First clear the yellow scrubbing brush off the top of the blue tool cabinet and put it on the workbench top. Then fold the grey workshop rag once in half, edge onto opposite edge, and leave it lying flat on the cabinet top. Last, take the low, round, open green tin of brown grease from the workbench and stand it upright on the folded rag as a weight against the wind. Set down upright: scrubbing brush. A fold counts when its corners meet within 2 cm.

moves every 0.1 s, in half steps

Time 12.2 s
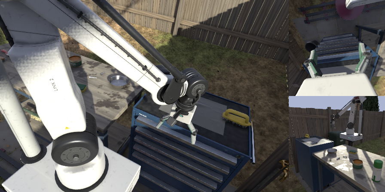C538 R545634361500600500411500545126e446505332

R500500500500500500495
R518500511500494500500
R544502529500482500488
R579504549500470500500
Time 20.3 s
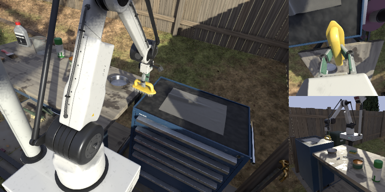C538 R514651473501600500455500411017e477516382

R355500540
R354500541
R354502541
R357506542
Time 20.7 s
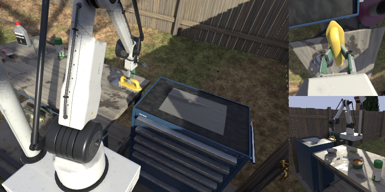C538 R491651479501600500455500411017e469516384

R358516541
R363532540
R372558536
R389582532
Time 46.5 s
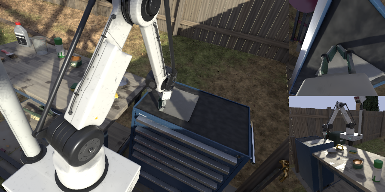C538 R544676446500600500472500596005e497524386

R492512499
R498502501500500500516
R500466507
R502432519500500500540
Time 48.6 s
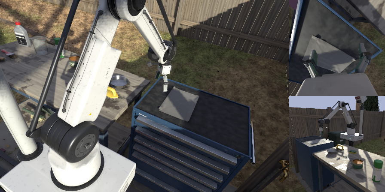C538 R541652478500600500472500596126e487523390

B500543499
B500550499
B500557500
B499562500
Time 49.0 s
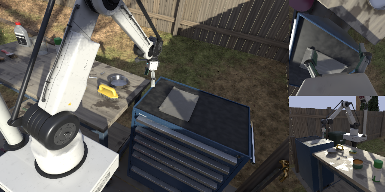C538 R521652488500600500472500596126e468523399

B499566499
B500568499
B500569499
B500568500
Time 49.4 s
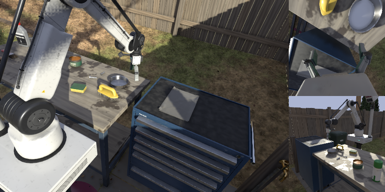C538 R495652501500600500472500596126e442523412

B500566500
B499562500
B499557499
B500550499
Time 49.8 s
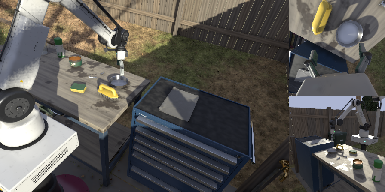C538 R471652513501600500472500596126e418523424

B500542499
B500534500
B500525500
B500514500
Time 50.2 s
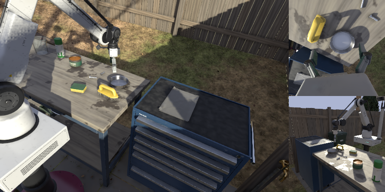C538 R460652519501600500472500596126e404523431

hold
hold
hold
hold
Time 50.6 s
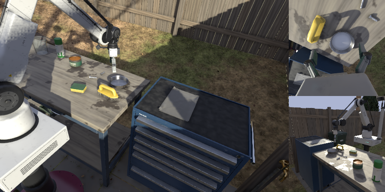C538 R460652519500600500472500596126e403523432

hold
hold
R473500520
R445500544
R416500568
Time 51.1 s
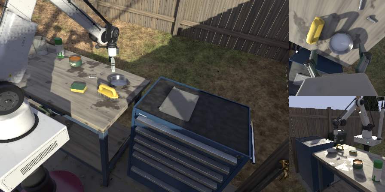C538 R457652521500600500472500596126e402523433

R399500581
R387500590
R383500593
R381500595
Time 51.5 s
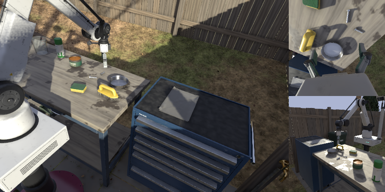C538 R440652535501600500472500596126e396525439

R381500595
R381500595
R381500595
R381500595
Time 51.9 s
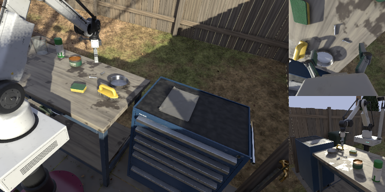C538 R421652550501600500472500596126e390528447

R383500594
R381500595
R381500595
R381500595
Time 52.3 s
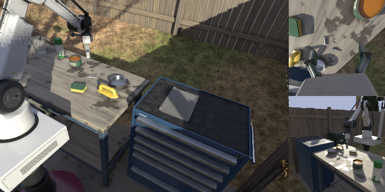C538 R403652565501600500472500596126e383534455

R381502595501500502500
R383506594
R384516592
R389536589
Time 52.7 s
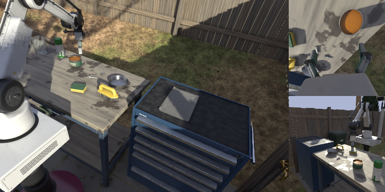C538 R384653580500600500472500596126e376542464

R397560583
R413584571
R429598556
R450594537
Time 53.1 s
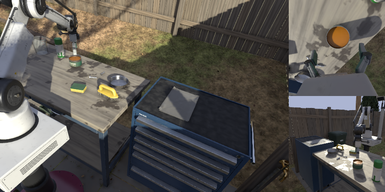C538 R370664591500600500472500596126e370555474

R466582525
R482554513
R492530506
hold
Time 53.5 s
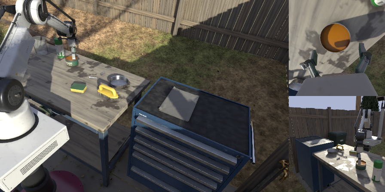C538 R366674595500600500472500596126e368563479

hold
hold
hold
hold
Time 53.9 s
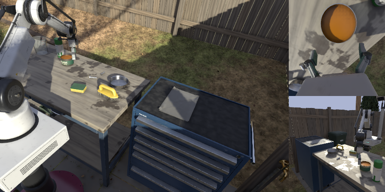C538 R365675595500600500472500596126e368563479

R496500501
R473502498
R446508495
R432522493
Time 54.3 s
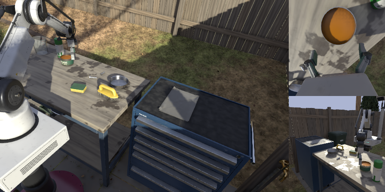C538 R362675594500600500472500596126e366563479

R434538492
R455560497498500501500
R473576498
R490578500
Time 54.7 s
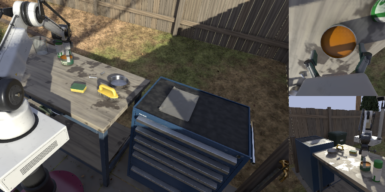C538 R354683594500600500472500596126e362567481

R497570500
R499546498
hold
R502512499499500498464
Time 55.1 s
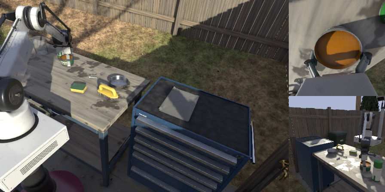C538 R353692594499600500472500596125e362572483

hold
hold
R500500500500500500500
hold
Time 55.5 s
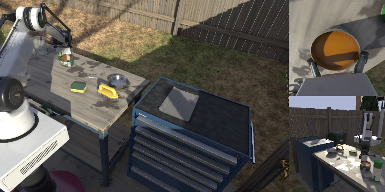C538 R354692594500600500472500596108e362573483

hold
hold
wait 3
R502494499
hold
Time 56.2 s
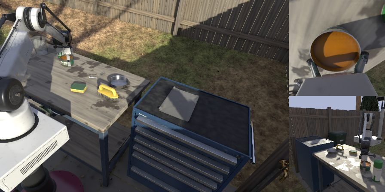C538 R353692594500600500472500596105e362573483

hold
hold
hold
R503464498
R511430494
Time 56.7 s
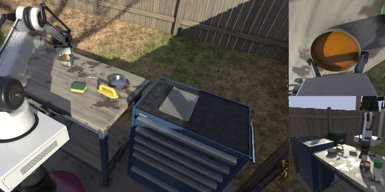C538 R354691594500600500472500596105e362572483

R524394489
R541376481
R564380472
R587394462
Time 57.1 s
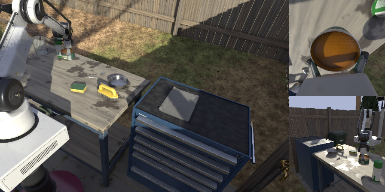C538 R359674591500600500472500596105e365560477

R608422454
R621448448
R631472444
R634486442
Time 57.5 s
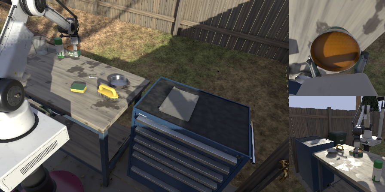C538 R377664584500600500472500596105e373550470

R637494442
R637498442
R637498442
R638498441
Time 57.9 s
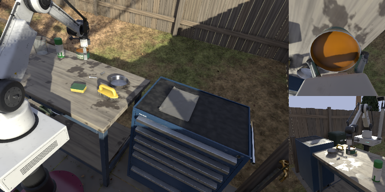C538 R398664575500600500472500596105e382545465

R638498441
R638498441
R637498442
R637498442
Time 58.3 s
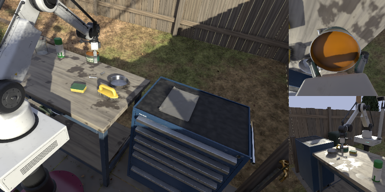C538 R420664566500600500472500596105e392542461

R635498440
R635498440
R637498442
R637498442
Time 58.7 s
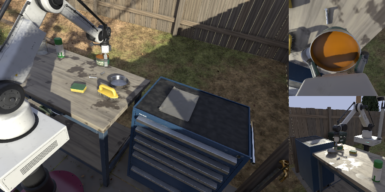C538 R442664557500600500472500596105e401541457

R637498442
R638498441
R638498441
R638498441
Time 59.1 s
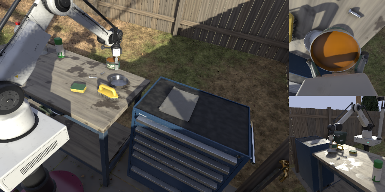C538 R463665548500600500472500596105e411542453

R637498442
R637498442
R637498442
R638500441
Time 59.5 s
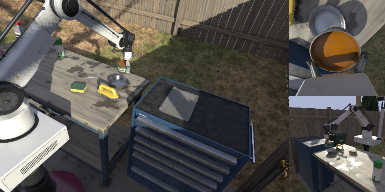C538 R485665539500600500472500596105e420545450

R637498439
R635498440
R635498440
R637498442
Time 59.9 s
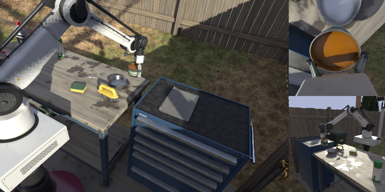C538 R507665529500600500472500596105e430549446

R637498442
R637498442
R637498442
R637498439
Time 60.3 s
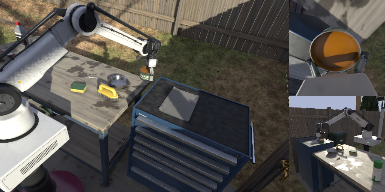C538 R528665520499600500472500596105e441557443

R637498439
R635500440
R637500442
R635500443
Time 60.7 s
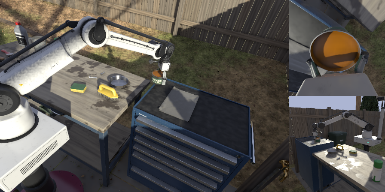C538 R550665511499600500472500596105e452569440

R629502445
R617506449
R596516458
R570524467
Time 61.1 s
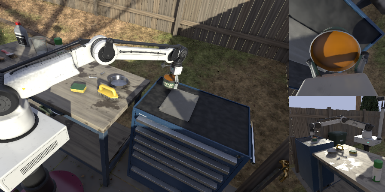C538 R569667503499600500472500596105e462588437

R541520481
R520512490
hold
hold
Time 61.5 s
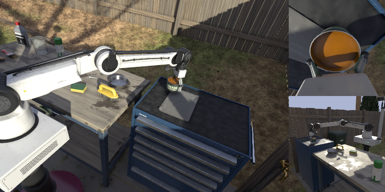C538 R575670501500600500472500596105e465597436

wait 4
R498498501
R498500501
hold
hold
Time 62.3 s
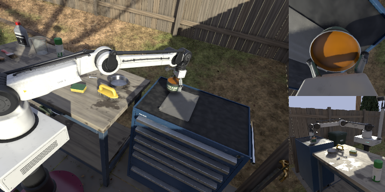C538 R575670501500600500472500596105e465598436

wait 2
R498498501
R497502502
R495508504
R494510505
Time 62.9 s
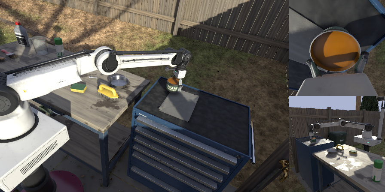C538 R574671501500600500472500596105e465598436

R494510505
R495510506
R496510505
R496510505
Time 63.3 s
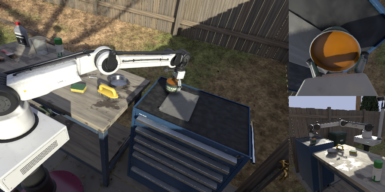C538 R574673502500600500472500596105e464598437

R496510505
R494510505
R494512505
R497512502
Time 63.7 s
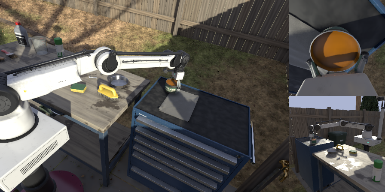C538 R573675503500600500472500596105e464599437

R498510501
R500510500
R500510500
R500512500
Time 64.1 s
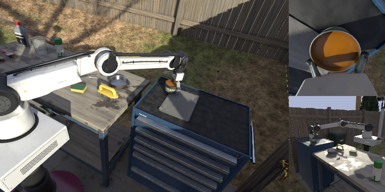C538 R573677503500600499472500596105e464600437

R500514500
R500498500
hold
hold
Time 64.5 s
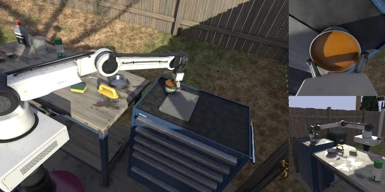C538 R573677503500600499472501596105e464600437

hold
hold
hold
R502472493
R506450478
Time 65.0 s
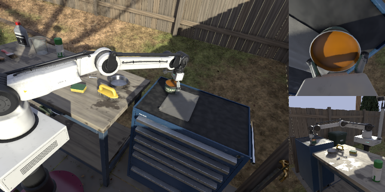C538 R573677503500600499472500596105e464599437

R512446443
R519460408
R525482384
R525496374
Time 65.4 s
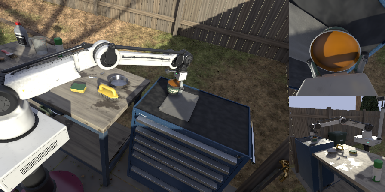C538 R576670492500600500472500596105e465587432

R524504376
R521512389
R518522411
R513526435
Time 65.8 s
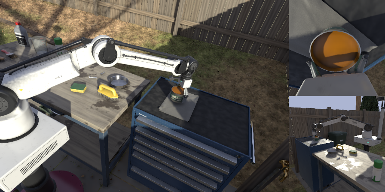C538 R579672474500600500472500596105e466580423

R508522461
hold
hold
R499498498
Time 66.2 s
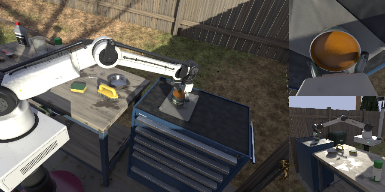C538 R580675469500600500472500596105e467580421

hold
hold
R500500500
R500504500
R500508500
